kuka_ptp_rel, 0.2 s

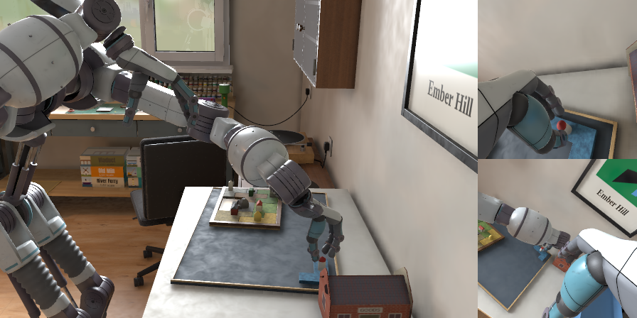R joints 95 82 -36 137 -89 88 -140, 484 -307 449, 1 1 -100, 97 25 1, 119, tips 21 -14 152, 30 130 154, 6 130 155. L joints 98 -10 -86 47 38 -94 104, 875 -182 72, 0 0 -100, -69 -73 0, 29, tips 21 -34 153, 33 -82 155, 9 -84 154. Torso joints 480. Camera 820 -1334 716, -14 94 -32, 99 15 1

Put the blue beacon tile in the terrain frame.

R: PTP_REL {A1 0.09, A2 -0.09, A3 0.03, A4 0.08, A5 0.00, A6 0.13, A7 0.12}
L: PTP_REL {A1 -1.20, A2 -0.46, A3 -0.23, A4 -1.28, A5 -0.85, A6 1.27, A7 0.15}
L: GRIP(9.9)
L: SET_thumb({thumb_x -0.4, thumb_y -7.2, thumb_z 0.0})
L: SET_index({index_x 0.0, index_y 6.9, index_z 0.1})
L: SET_middle({middle_x 0.0, middle_y 7.2, middle_z 0.0})
